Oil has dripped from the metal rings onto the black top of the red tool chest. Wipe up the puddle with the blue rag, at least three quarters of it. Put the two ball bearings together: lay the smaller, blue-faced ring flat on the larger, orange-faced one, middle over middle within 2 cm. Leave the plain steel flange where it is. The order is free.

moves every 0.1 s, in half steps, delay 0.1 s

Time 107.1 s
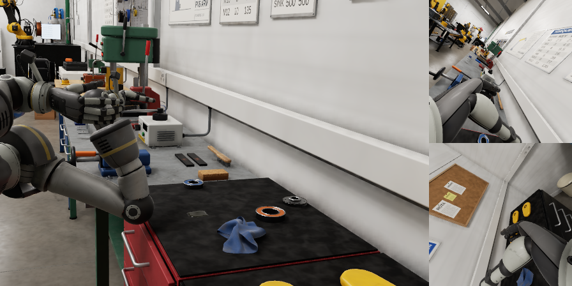C513 R444532489582486556557532424081t513490603i518589604m503590605r489590602l476588586e378558413 L447549602588511547547500412081t513510603i518411604m503411605r489410602l476412586e449619554

hold
R496490503e505504503 L496492503e495490472
R491470504500500498500e508504511 L491476504500500498500e479470431
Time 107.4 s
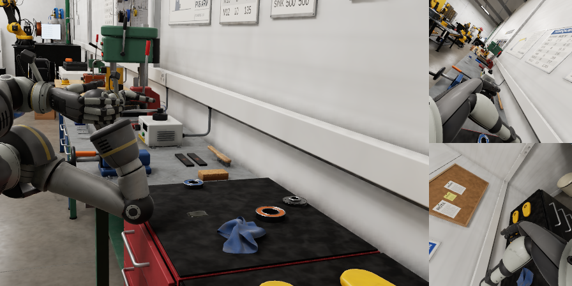C513 R444531489582486556557532424081t513490603i518589604m503590605r489590602l476588586e379558413 L447548602588511547547500412081t513510603i518411604m503411605r489410602l476412586e448618552

R485452505499500496500e501494518 L487456505497500496500e461450410
R487442505e493484520 L489446504e447440412
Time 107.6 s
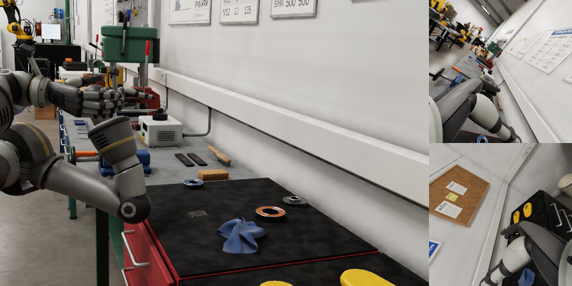C513 R442526490582485556557531424081t513490603i518589604m503590605r489590602l476588586e379557415 L446543603588510546547499412081t513510603i518411604m503411605r489410602l476412586e445611542

R494444503500500498500e489482520 L496446503e442442425
R506458499500500500500e487486517 L506456497e440454440
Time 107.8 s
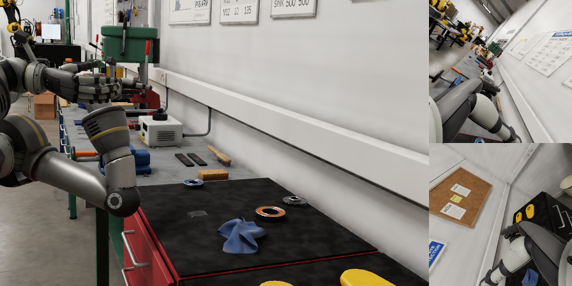C513 R441520491582485556558530424081t513490603i518589604m503590605r489590602l476588586e378556416 L444538603588510546547498412081t513510603i518411604m503411605r489410602l476412586e442607538

R511470496500500502500e484492515 L511466494e438464450
R513484494501500504500e484500513 L511480494502500502500e432480460
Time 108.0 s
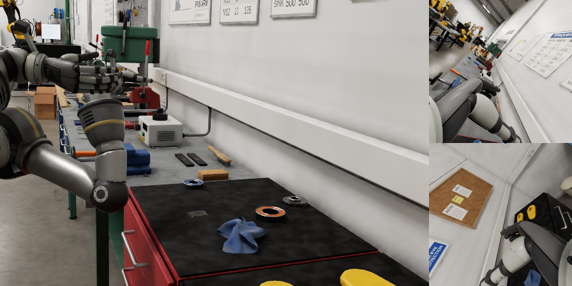C513 R442516490582485556557530424081t513490603i518589604m503590605r489590602l476588586e377554418 L445534603588510546547498412081t513510603i518411604m503411605r489410602l476412586e435602531

R513502494e493514507 L511496494503500504500e449494469
R511510494 L509504496e479500484
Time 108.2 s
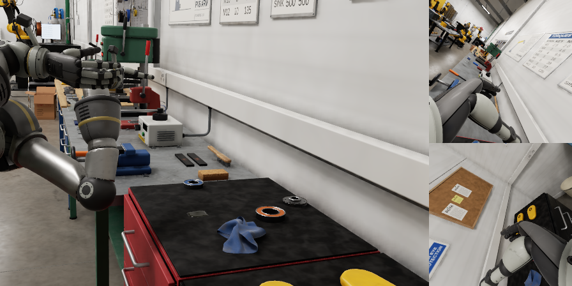C513 R443514490582486556557531424081t513490603i518589604m503590605r489590602l476588586e375554420 L446532602588510547547499412081t513510603i518411604m503411605r489410602l476412586e428599527

R509508496500500502500
hold
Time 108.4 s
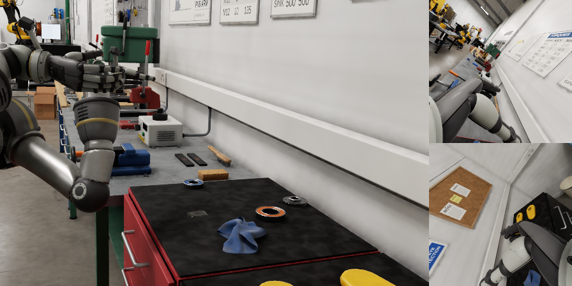C513 R445517489582486556557532424081t513490603i518589604m503590605r489590602l476588586e375556420 L448533602588512547547501412081t513510603i518411604m503411605r489410602l476412586e425600524

hold
L512514488503510508500r500502500l500501501e501524516
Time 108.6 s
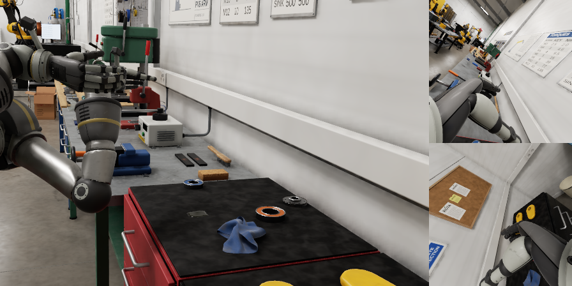C513 R444516489582486556557531424081t513490603i518589604m503590605r489590602l476588586e375556420 L447532602588511547547500412081t513510603i518411604m503411605r489410602l476412586e425599524

L541536468507522517500t500493502i500504501m500502500r500504500l500503502e501552538
L563552454509532527500t500499500i500501500m500501500r500501500l500501500e501570561
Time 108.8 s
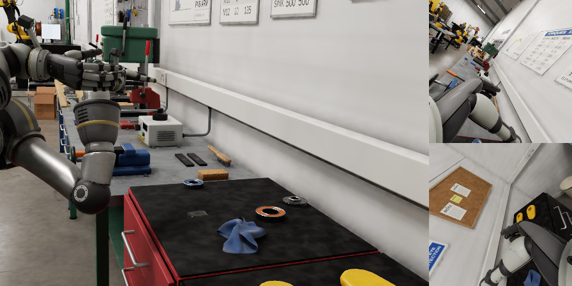C513 R444516489582486556557532424081t513490603i518589604m503590605r489590602l476588586e375556420 L450535600590514542542504409081t513510603i518411604m503411605r489411602l476413586e425601526

L569560445512540532500t500497501i500503501m500505500r500503500l500502501e498572580
L574566440513546536500t500497500i500504500m500505500r500504500l500503502e497568592
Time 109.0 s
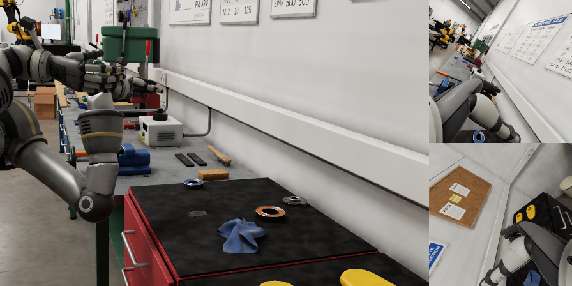C513 R444516489582486556557531424081t513490603i518589604m503590605r489590602l476588586e375556420 L459543592593525528525513404081t513507604i518413605m503412605r490413602l477416588e425613537

L580570437513546538500t500494500i500506500m500505500r500505500l500503502e492554577
L584570436513546538500i500505500m500505500r500505500l500503501e486536537
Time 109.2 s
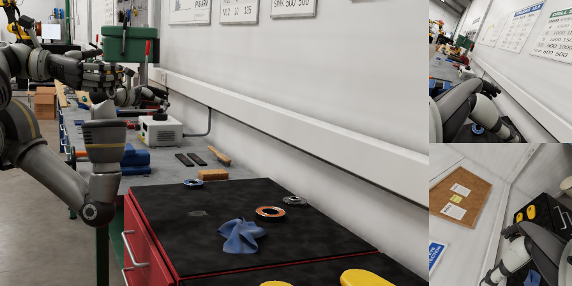C513 R444516489582486556557531424081t513490603i518589604m503590605r489590602l476588586e375556420 L466549587593534517511519402076t513505605i518417606m503416605r490416602l477417588e425617542

R500500498 L582568436513546536500t500493501i500503501m500503500r500506500l500504502e483524507
L582568436513546536500t501477500i500512501m500508500r500505500e487516496
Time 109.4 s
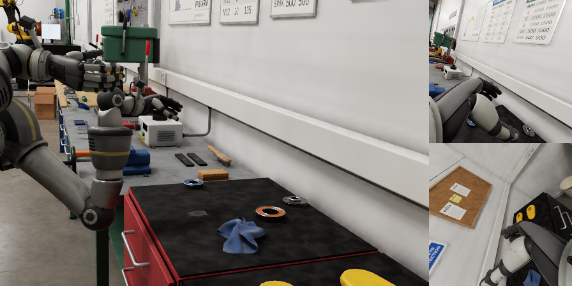C513 R444516489582486556557531424081t513490603i518589604m503590605r489590602l476588586e375556420 L477559578587549501487525404069t513501605i518420605m503419605r490420602l477421590e422622547

L584568436513546536500t500497500i500504500m500502500r500502500l500502501e494510503
L584570436513546536500t500500499m500504500r500503500l500502501e503506528
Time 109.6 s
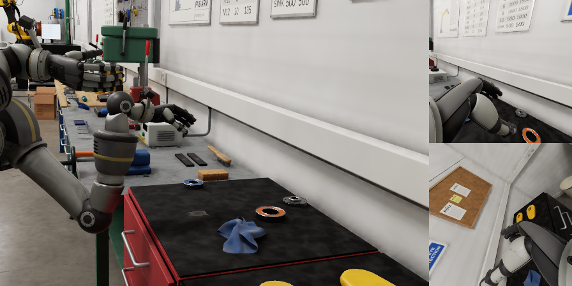C513 R444516489582486556557532424081t513490603i518589604m503590605r489590602l476588586e375556420 L485567570579561490467527409051t513488605i518427606m503423605r490422602l477422591e421623547

L582570436513544536500t499505499i500500499m500505500r500505500l500504501e511502549
L579570441512542534500i500503500m500505500r500505500e514496556
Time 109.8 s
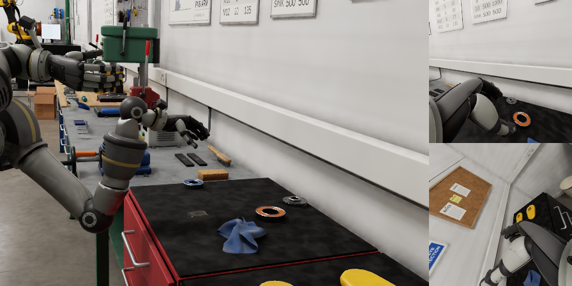C513 R444516489582486556557532424081t513490603i518589604m503590605r489590602l476588586e375556420 L492573565570569483454526415057t513494605i518425606m503423605r490423602l477423591e422624549

L577574443512542532500t500497500i500504500m500505500r500505500l500504500e513492538
L571578446510538531500t500493500i500503500m500502500e508490513
